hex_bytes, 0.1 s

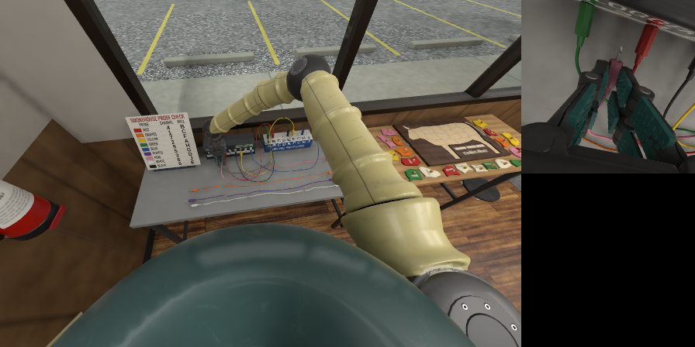R -223 770 622, -1 100 0, 99 1 16, 12. Base. Head -6 55. Camera 827, 0 82 57, 100 0 0

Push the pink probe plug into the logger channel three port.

81B7C4852800800800FFF800800800800800
